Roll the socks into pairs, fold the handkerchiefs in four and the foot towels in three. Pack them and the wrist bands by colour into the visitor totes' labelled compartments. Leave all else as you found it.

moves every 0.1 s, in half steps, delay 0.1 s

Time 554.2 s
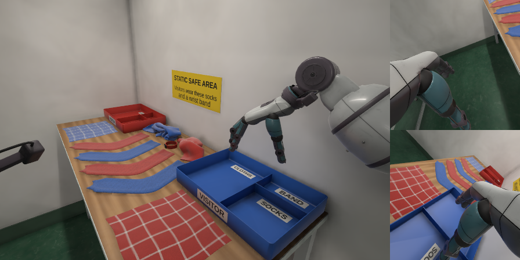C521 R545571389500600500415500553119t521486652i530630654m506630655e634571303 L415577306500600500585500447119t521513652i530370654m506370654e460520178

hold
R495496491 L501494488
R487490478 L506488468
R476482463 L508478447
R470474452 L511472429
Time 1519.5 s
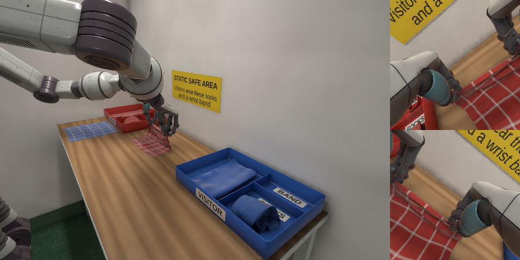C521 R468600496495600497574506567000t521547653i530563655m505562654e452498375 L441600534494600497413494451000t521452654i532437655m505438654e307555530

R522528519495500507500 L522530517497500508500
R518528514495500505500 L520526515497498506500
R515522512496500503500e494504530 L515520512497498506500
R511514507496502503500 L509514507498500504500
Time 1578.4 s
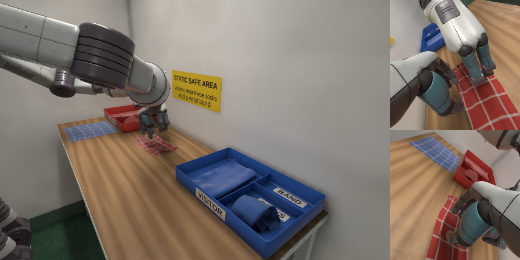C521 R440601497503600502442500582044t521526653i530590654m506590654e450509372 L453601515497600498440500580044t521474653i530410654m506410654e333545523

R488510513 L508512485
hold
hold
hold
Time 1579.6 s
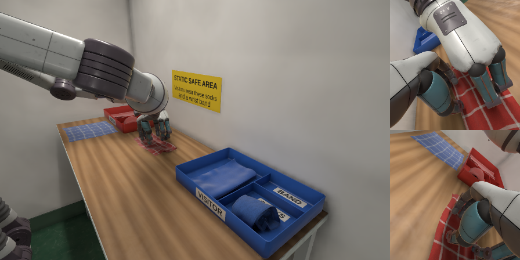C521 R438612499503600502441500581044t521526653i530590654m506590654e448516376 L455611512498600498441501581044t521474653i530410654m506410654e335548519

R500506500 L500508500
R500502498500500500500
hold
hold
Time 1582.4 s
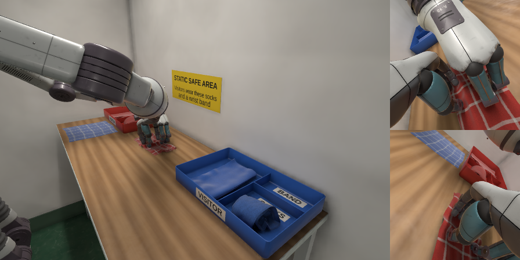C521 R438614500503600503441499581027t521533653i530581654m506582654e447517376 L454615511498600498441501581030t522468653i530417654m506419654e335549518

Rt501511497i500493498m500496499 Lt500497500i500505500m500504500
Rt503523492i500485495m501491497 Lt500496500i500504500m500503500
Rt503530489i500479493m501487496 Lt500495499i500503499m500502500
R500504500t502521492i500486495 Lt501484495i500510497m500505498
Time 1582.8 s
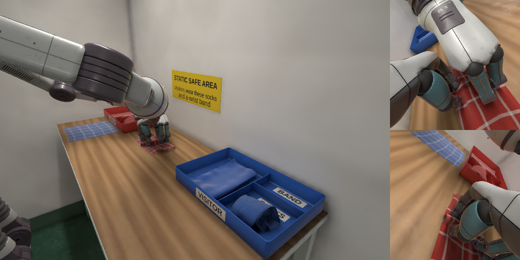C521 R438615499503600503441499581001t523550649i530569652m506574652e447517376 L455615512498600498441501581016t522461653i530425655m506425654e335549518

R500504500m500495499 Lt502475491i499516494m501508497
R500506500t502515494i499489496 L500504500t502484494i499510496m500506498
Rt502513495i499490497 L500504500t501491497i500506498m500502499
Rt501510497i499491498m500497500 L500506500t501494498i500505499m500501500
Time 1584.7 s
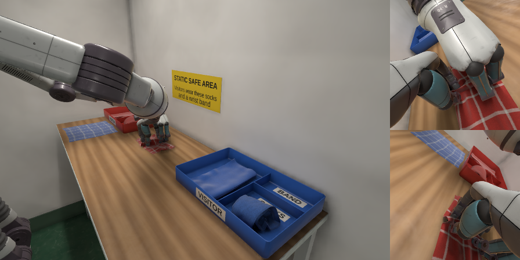C521 R438614500503600503441499581003t521546652i529568654m506571654e447517376 L455615511498600497441501581005t522454652i530429654m506429654e335549518

R502508500 L500508502
hold
hold
R500508498
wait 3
R500506500 L500506500
R500502500 L500502500500500502500
R500496500 L500496502
R502492498 L500490502
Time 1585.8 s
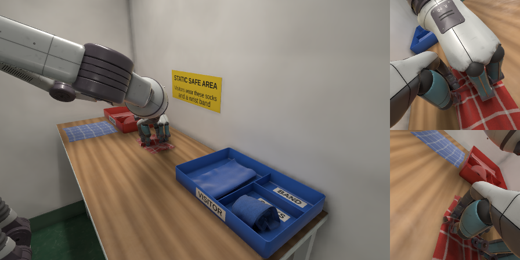C521 R438614500503600503441499581005t521545653i529569654m506571654e447517376 L455615512498600497441501581006t522455652i530429654m506429654e335549518

R502490500 L500488500
R500492500 L498492498
L498498498500498502500
hold
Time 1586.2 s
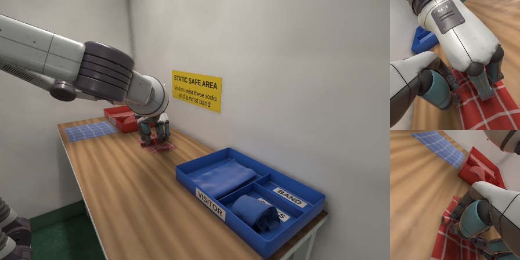C521 R439612500503600503441499581006t521545653i529570655m506571654e448516376 L455613512498600498441501581007t522456653i530429654m506428654e335549519

Lt500503501i500496501m500497501
hold
Li500497500m500498500
hold
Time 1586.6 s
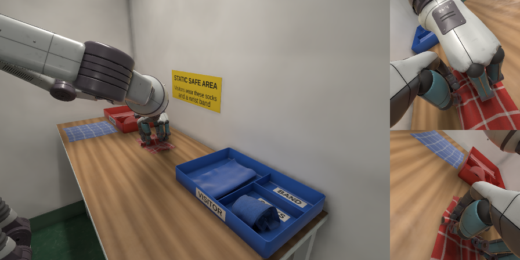C521 R439612500503600503441500581006t521545653i529570655m506571654e448516376 L455613512497600497441500580012t521458653i530426655m506426655e335549519

R500500500 L500500500t500499500
Rt500496500i500504500m500503500 Lt500503500i500497500m500497500
Rt500486501i500514501m499513501 Lt500507500i500493500m500493500
Rt500478500i500519500m500522500 Lt500510500i500491500m500490500
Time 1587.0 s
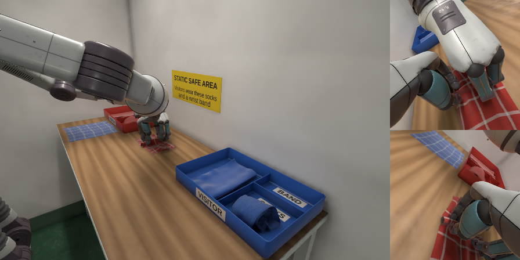C521 R439612500503600503441500581016t521540653i530575655m506576655e448516376 L455612512497600497441500580018t521461653i530422654m506423654e335548519

Rt500480500i500521500m500519500 Lt500511500i500490500m500489500
Rm500512500 Lt500511500i500489500m500489500
Rm500505500 Lt500511500i500489500m500489500
Lt500509500i500491500m500492500
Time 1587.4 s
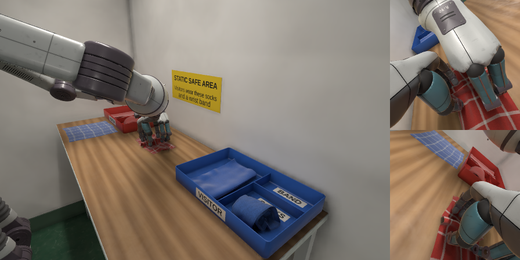C521 R439612500503600503441500581055t521520653i530596655m506595655e448516376 L455612512497600497441500580046t521475654i530409654m506408654e335549519

Li500495500
hold
hold
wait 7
R502496500 L502494500
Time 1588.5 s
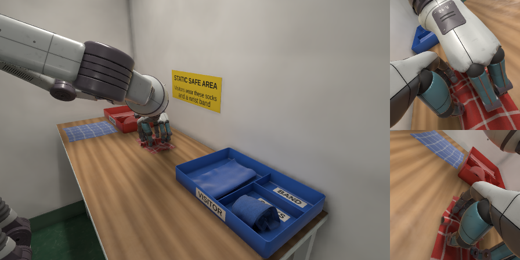C521 R439612500503600503441500581056t521520653i530596655m506596655e448516376 L455613512497600497441500580056t521480653i530404654m506404654e335549519

R504488502 L504486502
R505480505502500498500 L503480504500500498500
R503486504 L502488504
L500498502
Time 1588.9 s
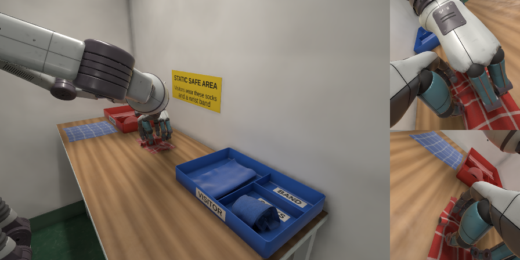C521 R440609500504600504441499581056t521520653i530596655m506596655e448515375 L455609512498600498441501580056t521480653i530404654m506404654e335548519

R498500500
hold
hold
R498504500 L500504498
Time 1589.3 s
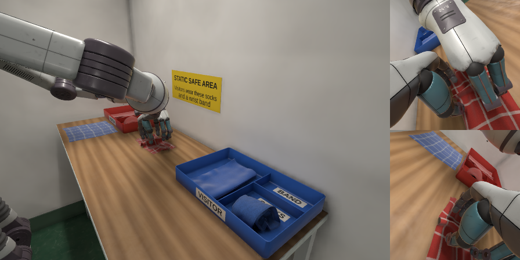C521 R440609500504600504441499581056t521520653i530596655m506596655e448515375 L456609512498600498441501580056t521480653i530404654m506404654e335548520

R498508498 L498508496
R498512496498500502500 L499512494
R498516496 L499516494
R498514498 L501516494
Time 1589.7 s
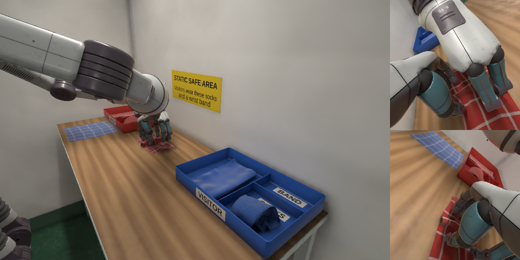C521 R439611500503600503441500581056t521520653i530596655m506596655e448516375 L455612511498600497441501580056t521480653i530404654m506404654e335549519

R500512498 L500512496500502500500
L500504498
hold
hold
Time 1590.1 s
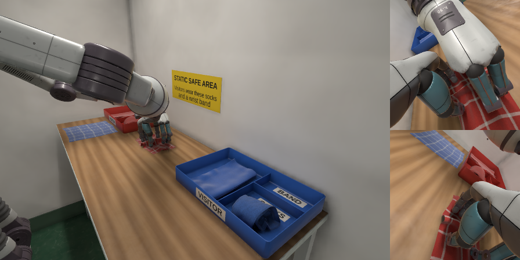C521 R439613500503600503441500581056t521520653i530596655m506596655e447517375 L455613511498600498441501581056t521480653i530404654m506404654e336549518

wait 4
R498504498 L498502498
R498506498 L498506498
R496508498 L498510498
R498506498 L498508498
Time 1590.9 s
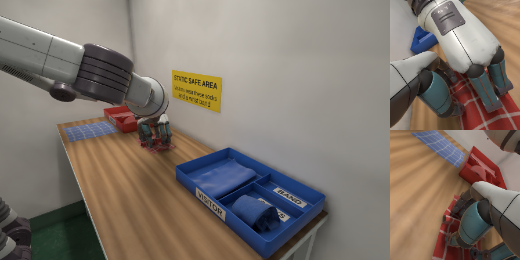C521 R439614499503600503441500581056t521520653i530596655m506596655e447518375 L455614511498600498441501581056t521480653i530404654m506404654e335549518

hold
R500502500 L498502500
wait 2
Rt501500500
R500502500 L500504500
R500504500 L500506500
R500506500i501500500
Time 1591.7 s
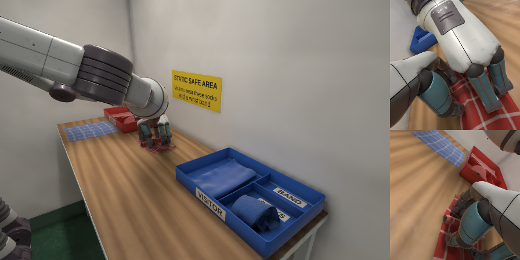C521 R439614499503600503441499581056t521520653i530596655m506596655e447518375 L455615510498600498441501581056t521480653i530404654m506404654e335550517

hold
L500508500
Lt501500499
hold
Rt501501500 L500506502
L500506502t501499500m500499501
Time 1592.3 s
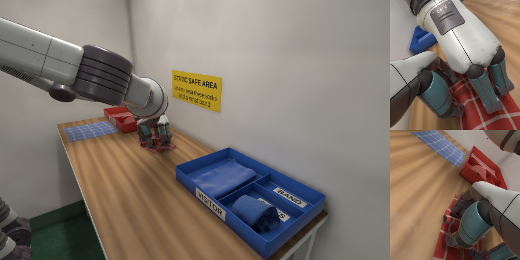C521 R438614499503600503441499581056t521519653i530596655m506596655e447518375 L455615510498600498441501581056t521481653i530404654m506405654e335550517

hold
Lt501499501m500499501
Ri500501500
Lm500498501
hold
Rt501502501
hold
Rt501502500i500499500m500499500 Lt500498500i500501500m500500501
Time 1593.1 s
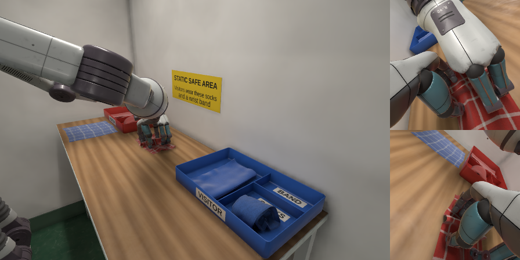C521 R438614499503600503441500581056t521520654i530596655m506596655e447518375 L455615510498600498441501581056t521480653i530404654m506404654e335550517

Rt500504500i500496500m500495500 Lt500495500i500504500m500504500
R500506500500500502500t500506500i500495500 Li500505500m500505500
Ri500495500m500495500 Lt500495500i500504500m500505500
Rt501505500i500495500m500495500 Lt500496500i500504500m500505500
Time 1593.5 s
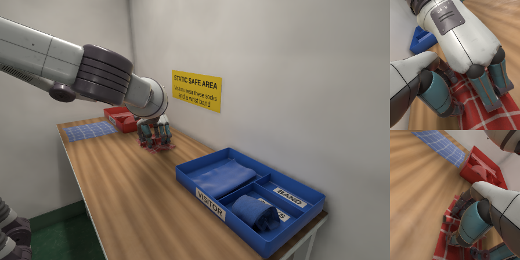C521 R438614499503600502441500581049t521523654i530593655m506592655e447518376 L455615510498600498441500581049t521478653i530408654m506408654e335550517

Rt501506500i500495500m500495500 Lt500496500i500504500m500505500
Ri500495500m500495500 L500506500t500495500i500504500m500505500
R502506500t500506500i500495500m500495500 Lt500495500i500504500m500505500
Rt500506499i500495500m500495500 Lt500495500i500504500m500505500
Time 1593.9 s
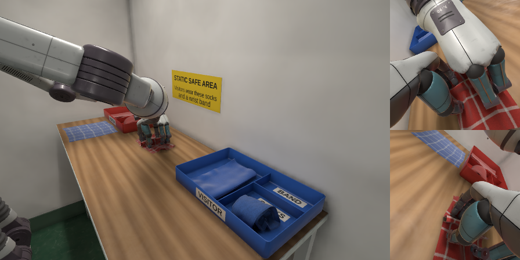C521 R438614499503600502441500581038t521528654i530587655m506585655e447518376 L455615510498600498441500581040t521474653i530413654m506414654e335550518

Rt500506499i500495500m500495500 L500508500t500495500i500504500m500505500
Rt501506500i500495500m500495500 Lt500494500i500504500m500505500
Ri500495500m500495500 Lt500494499i500504500m500505500
Rt500504500i500495500m500495500 Lt500494499i500504500m500505500
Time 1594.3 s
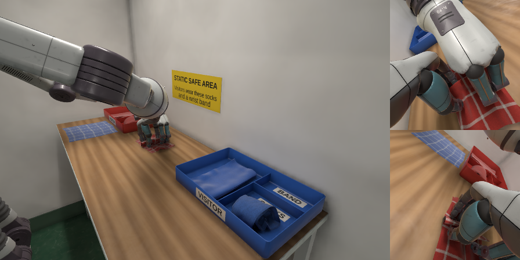C521 R438614499502600502441499581025t521534653i530581655m506579655e447518375 L455615511498600498441500581030t521470654i530418654m506421654e335550518

Rt500505500i500495500m500494500 Lt500494500i500504500m500505500
Rt500506500i500495500m500494500 Li500504500m500505500
R500508500t500505500i500495500m500494500 Lt500496500i500504500m500505500
Rt500506500i500495500m500494500 Lt500495500i500504500m500505500
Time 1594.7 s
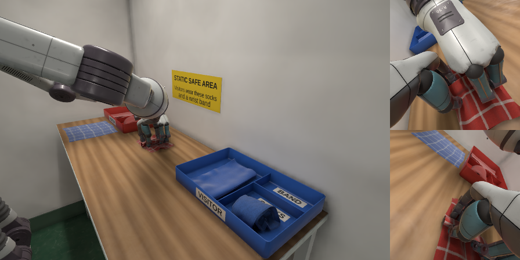C521 R438614499502600502441499581013t521539654i530575655m506572655e447518375 L455615510498600498441500581019t522464653i530423654m506427654e335550518

Rt500506500i500495500m500494500 Lt500494500i500504500m500505500
Rt501506500i500495500m500494500 Li500505500m500505500
Rt501506500i500494500m500494500 Lt500494500i500505500m500505500
R502506500t501506500i500494500 Lt500494500i500505500m500505500
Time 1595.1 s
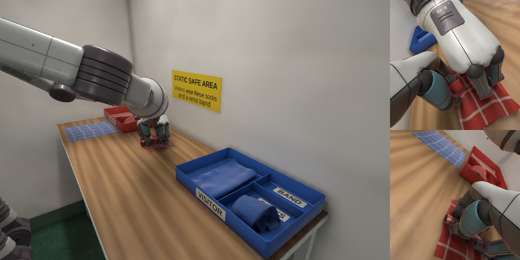C521 R438614499502600502441499581001t521545654i530568655m506565655e447518375 L455615510498600498441500581009t522460654i530428655m506433655e335550518

Rt501502499i500493499m500496499 Lt500494500i500505500m500505500
Rt501508498i500495498m500495498 Lt500494500i500505500m500505500
Rt502521493i499487495m501491496 Lt500493500i500506500
Rt504533488i499481492m501488494 Lt500498499i500507499
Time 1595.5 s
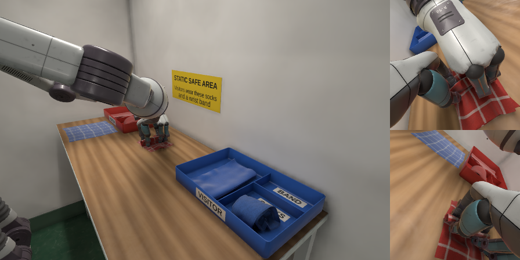C521 R438614499502600502441499581000t521544654i530565655m506564656e447518376 L455615510498600498441500581000t522455654i530433655m506438655e335550518

Rt505538484i499477489m501486492 Lt501486496i500509497m500505498
Lt502473490i499517493m501508495
R502508498 L500508502t504462485i499522490m501511494
Ri499478490 Lt504462484i498523489m501512493
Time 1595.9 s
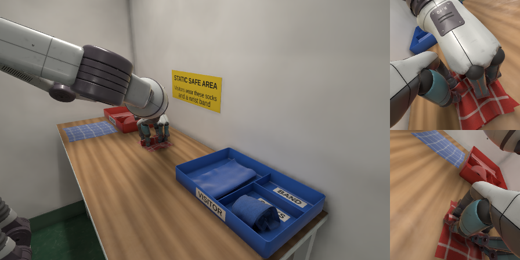C521 R438614499502600502441499581000t520545654i529565655m503563656e447518375 L455615510498600498441500581000t522455654i530435655m506438655e335550518

Rm504487493
Li500524489
Lm503509495
hold
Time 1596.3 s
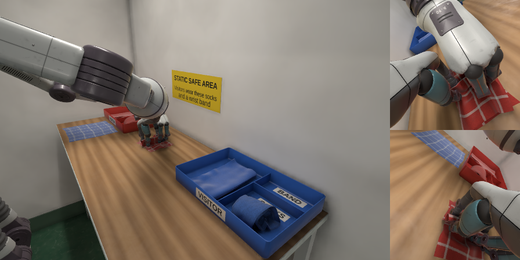C521 R439614499502600503441499581000t522545654i534563655m507565656e447518375 L455615510498600498441501581000t523453654i530434656m504441654e335550518

Rm500485492
L502508502
R498510498
hold
R498508498
hold
hold
R498510498
hold
R498508498
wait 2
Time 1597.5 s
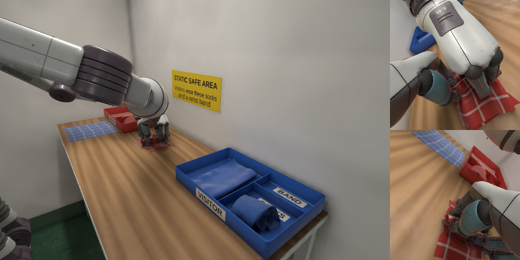C521 R439614499503600503441499581000t522545654i534563655m507565656e447518376 L455615510498600498441501581000t522453654i529434656m504441654e335550517

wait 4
R498510498
hold
R498508498
hold
hold
hold
R498510498
hold
hold
R498504498 L502502502
R498498498500500500500 L502496502500500502500
R500490498 L502488502
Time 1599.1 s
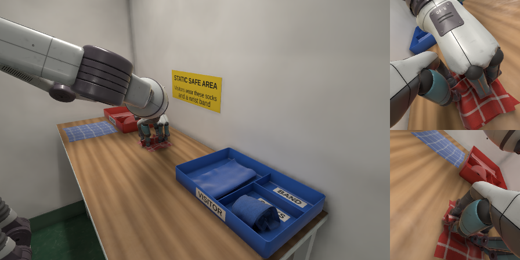C521 R439614499503600503441500581000t522545654i534563655m507565656e447518375 L455615510497600497441500581000t522453654i529434656m504441654e335550518

R500482498 L502480502
R498478498500500498500 L500476502500500500500
R496480498 L500476502498500502500
R498480500 L500478502
